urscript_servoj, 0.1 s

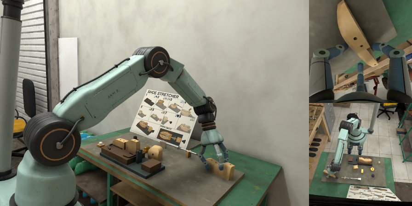R joints 11 44 76 -28 58 84, 555 -215 49, -10 -41 -91, 23 -90 38, 67, tips 0 -42 146, 36 21 147, -36 21 146. Torso joints 283. Base. Camera -269 -555 465, 75 64 -20, 66 -75 5
servoj([0.1859, 0.7653, 1.3227, -0.4899, 1.0117, 1.4587])
rq_move(135)
set_thumb([0.000, -0.042, 0.146])
set_index([0.036, 0.021, 0.147])
set_middle([-0.036, 0.021, 0.146])
set_torso([0.283])
set_base([0.000, 0.000, 0.0000])

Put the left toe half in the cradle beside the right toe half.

servoj([0.1876, 0.7675, 1.3253, -0.4918, 1.0055, 1.4597])
